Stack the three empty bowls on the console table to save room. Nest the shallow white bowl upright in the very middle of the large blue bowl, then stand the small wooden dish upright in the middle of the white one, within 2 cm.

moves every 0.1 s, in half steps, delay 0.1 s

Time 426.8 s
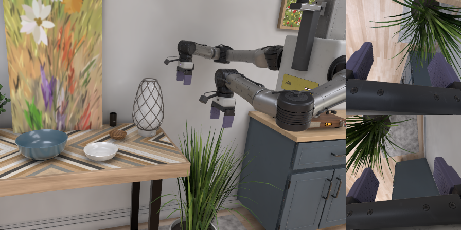C519 R523581639500600500468500595094e582547695 L558598530500600500468500595094e597560459

hold
B500500503
B500500511
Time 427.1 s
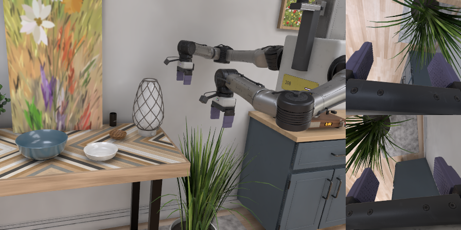C519 R523581639500600500468500595094e582547695 L558598530500600500468500595094e597560459

B500500523
B500500535
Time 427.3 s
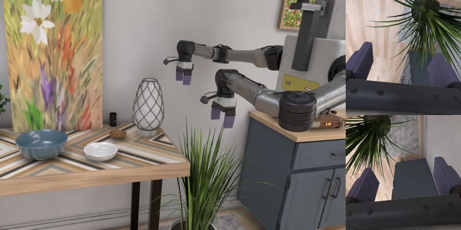C519 R521581635500600500465500593094e577547692 L560598527500600500465500594094e601560456

B500500545
B500500554
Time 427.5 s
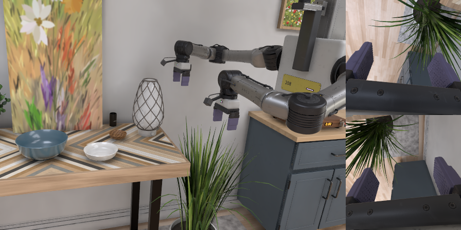C519 R517581625500600500458500591094e569547686 L562598520500600500459500591094e608560452

B500500562
B500500568
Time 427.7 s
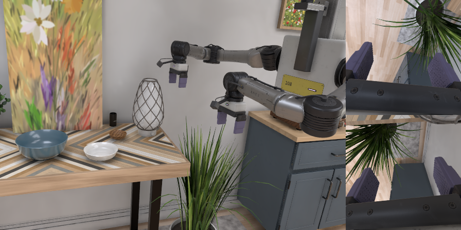C519 R513581615500600500452500588094e564547682 L566598513500600500453500588094e613560450

B500500573
B500500577
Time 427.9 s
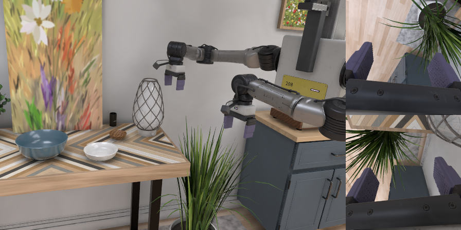C519 R509581599500600500443500582094e553547671 L572598503500600500444500583094e625560446

B500500579
B500500579
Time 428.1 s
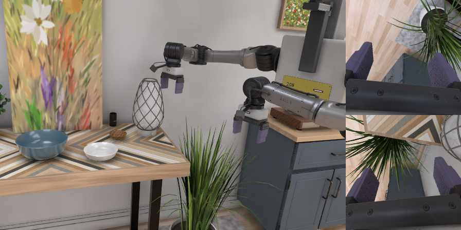C519 R506581575500600500432500573094e536547650 L582598490500600500432500573094e647560441

B500500576
B500500573
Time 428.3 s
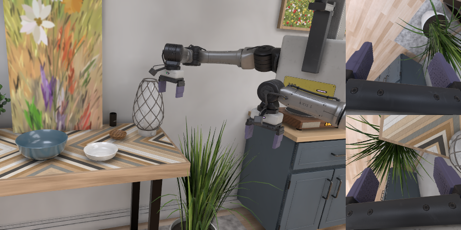C519 R506581557500600500424500565094e528547635 L592598481500600500424500565094e662560439

B500500568
B500500560
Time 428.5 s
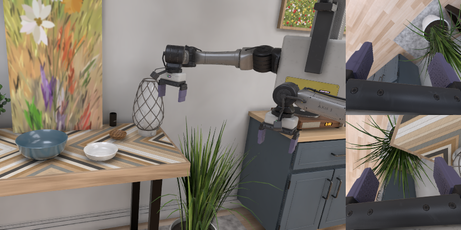C519 R507581544500600500419500558094e524547627 L599598475500600500419500559094e669560440

B500500552
B500500542
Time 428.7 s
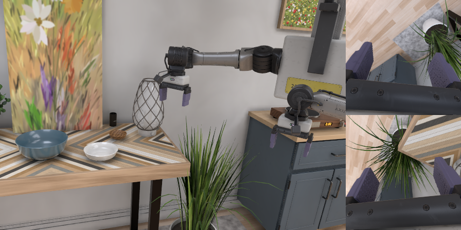C519 R511582528500600500413500550094e517547608 L609598469500600500413500550094e685560441

B500500532
B500500521
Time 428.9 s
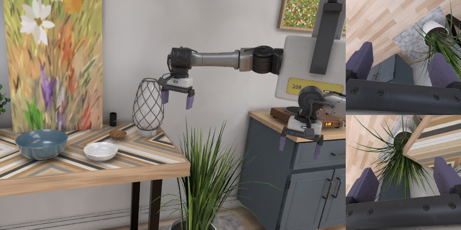C519 R513582520500600500411500545094e515547601 L614598466500600500411500545094e692560443

B500500510
B503497502
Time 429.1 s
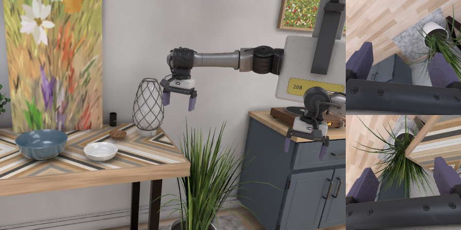C519 R514582517500600500410500544094e515547599 L616598466500600500410500544094e693560443

B510490500
B519481500
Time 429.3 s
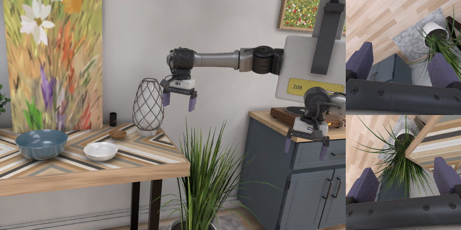C519 R513582517500600500410500543094e514547598 L615598466500600500410500544094e694560443

B527473500
B534466500
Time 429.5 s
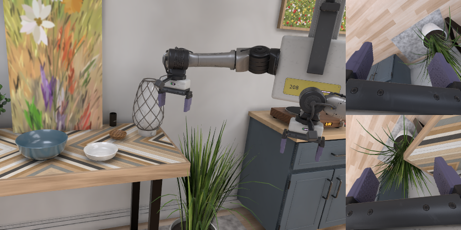C519 R505582514500600500410500543094e505547595 L607598462500600500410500544094e685560440

B539460500
B543456501
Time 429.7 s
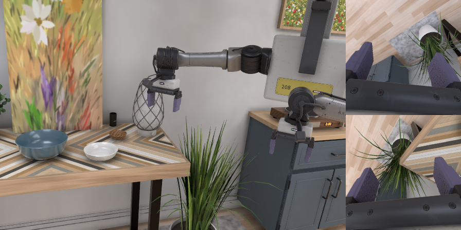C519 R493582510500600500410500543094e494547591 L595598459500600500410500544094e673560436

B546454501
B546454500
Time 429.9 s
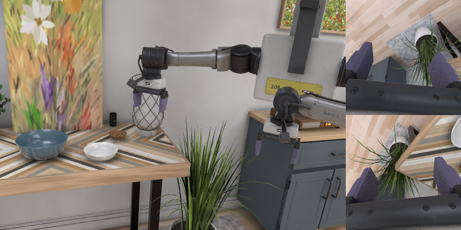C519 R480582505500600500410500543094e481547586 L582598454500600500410500543094e660560431

B545454500
B543456500
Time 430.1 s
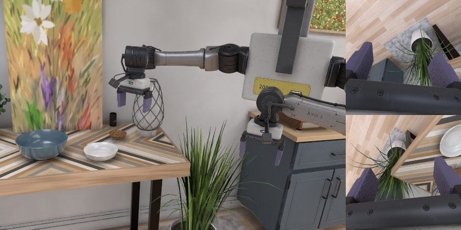C519 R470581502500600500410500543094e474547584 L572598450500600500410500543094e653560429

B539461500
B533467500
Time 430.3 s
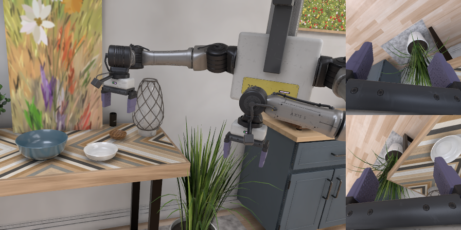C519 R454581497500600500410500543094e456547578 L556598445500600500410500543094e635560423

B527473501
B519480500
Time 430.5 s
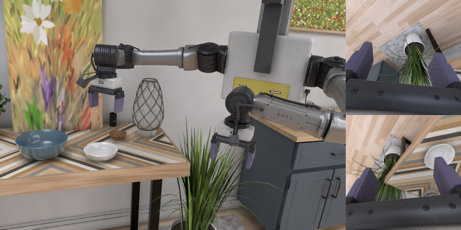C519 R446581493500600500410500543094e447547575 L548598442500600500410500543094e627560420

B511488500
hold
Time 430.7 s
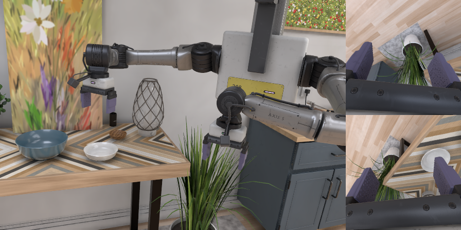C519 R442581492500600500410500543094e443547573 L544598441500600500410500543094e623560419

hold
hold
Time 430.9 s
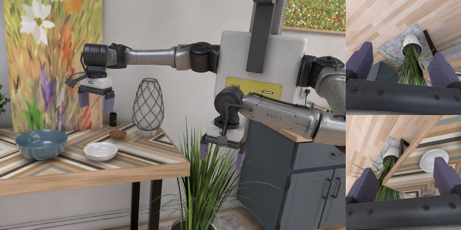C519 R442581492500600500410500543094e443547573 L544598441500600500410500543094e623560419

hold
hold
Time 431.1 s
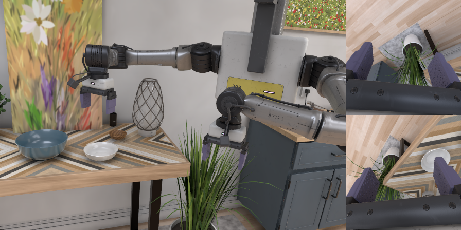C519 R443582493500600500410500543094e444547573 L545598441500600500410500543094e623560419

hold
hold
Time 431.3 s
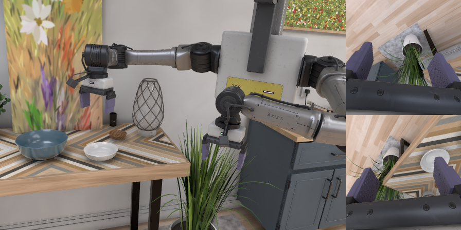C519 R442581492500600500410500543094e444547573 L545598441500600500410500543094e623560419

hold
hold
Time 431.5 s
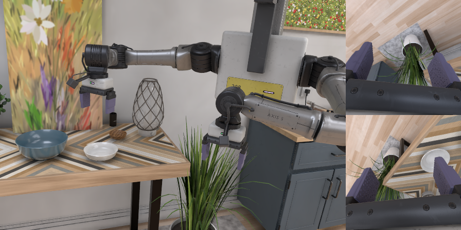C519 R443582493500600500410500543094e443547573 L545598441500600500410500543094e623560419

R500518515503506503489
R504540532506512506478
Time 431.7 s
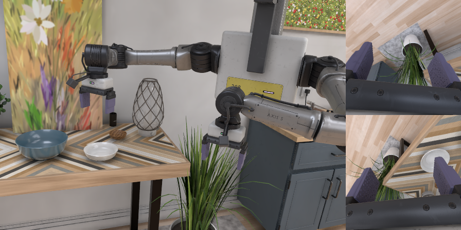C519 R442583493499600501411499545094e444547574 L545598441500600500410500543094e623560419

R508560550509516510500
R507572561511520513467
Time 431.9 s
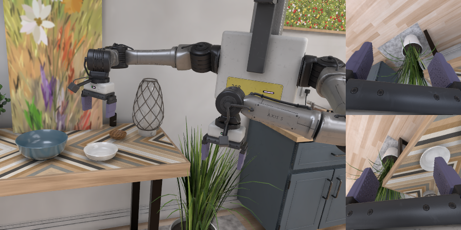C519 R443587497497600503413496548094e444546576 L545598441500600500410500543094e623560419

R506578565511522515500
R507582567513522515466
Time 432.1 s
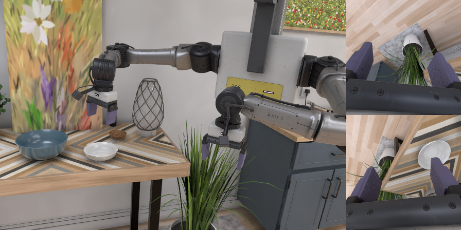C519 R444598506490599509418487556075e445545583 L545598441500600500410500543094e623560419

R509584566513524515500
R509582566513524515472
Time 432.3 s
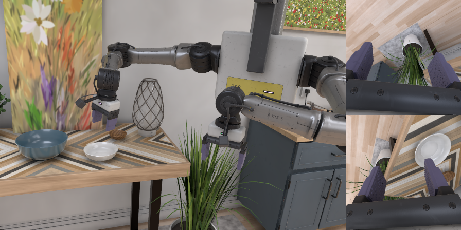C519 R444605511487598514423481561062e446545585 L545598441500600500410500543094e623560419

R506584565513524515500
R503586560513522515488
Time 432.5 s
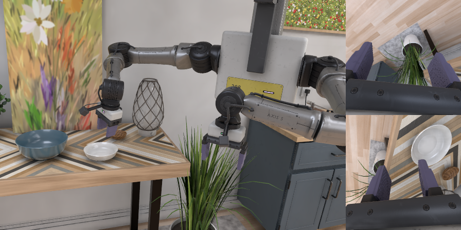C519 R445616520482596521432472568039e447546587 L545598441500600500410500543094e623560419

R503584554513522515500
R501578544511520513500
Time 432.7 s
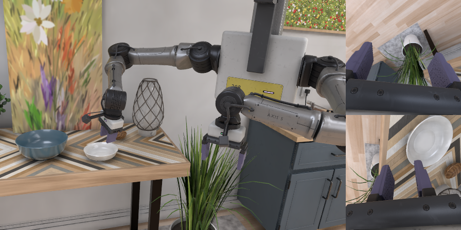C519 R446625526479594528440465572036e447548587 L545598441500600500410500543094e623560419

R498570532509518510500
R497556522507514508500
